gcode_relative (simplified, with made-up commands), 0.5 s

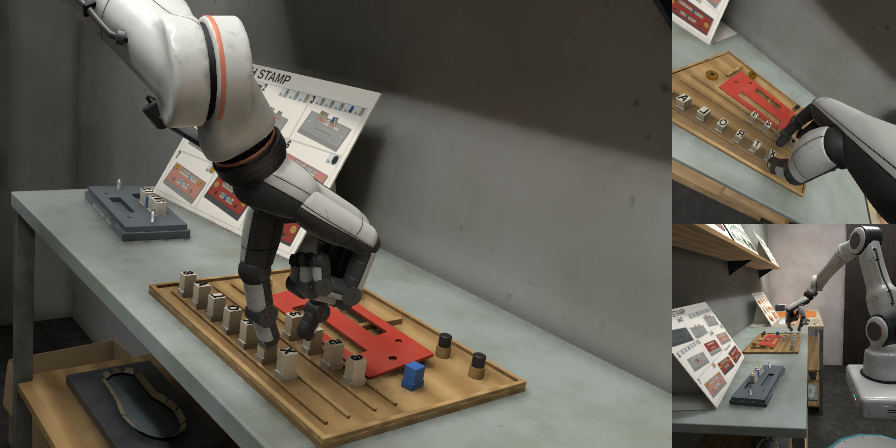R 430 -445 69, 1 0 -100, 100 1 1, 9, tips 29 44 177, 30 90 178, 7 58 91, -14 54 83, -30 53 77. Base. Camera 16 -1037 388, 58 76 -27, 81 -57 12

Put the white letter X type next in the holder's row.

G91 G1 X1.2 Y0.8 Z-13.6 A-0.4 B-0.1 C-0.5 S8.4
